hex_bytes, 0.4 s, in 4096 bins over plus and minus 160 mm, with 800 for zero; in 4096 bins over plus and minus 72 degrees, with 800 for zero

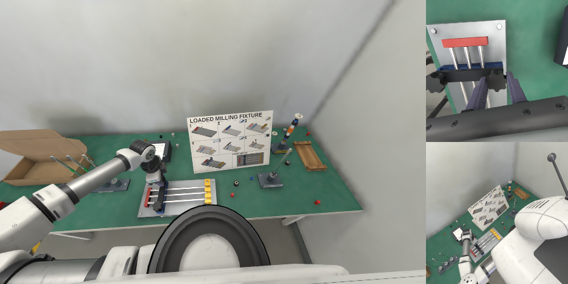R -237 610 286, 0 100 0, -23 0 97, 34. Base. Head -3 50. Camera 698, 0 77 64, 100 0 0

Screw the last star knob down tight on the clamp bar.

7F57FD7F4804802D56C62800800800800800
